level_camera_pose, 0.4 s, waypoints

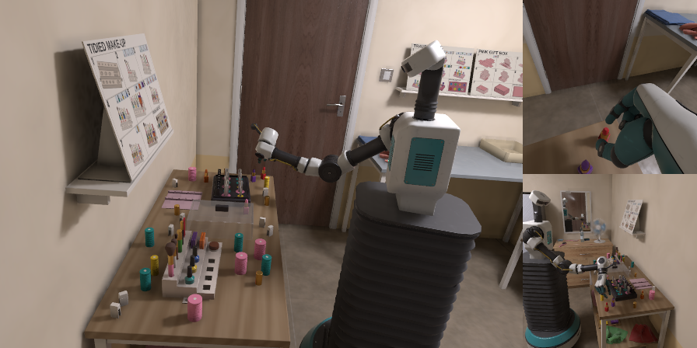R 59 642 1700, -35 89 30, 64 -1 77, 14, tips 15 26 124, 15 66 125, 6 43 73, -10 40 65, -21 39 59. Base. Camera 751, 3 39 92, 100 -8 0
R515661675465589530564499577014t500500500i500500500m500500500r500500500l500500500 B500500500

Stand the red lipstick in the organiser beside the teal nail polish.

R518664679467587537574500567018t500498501i500504501m500500501
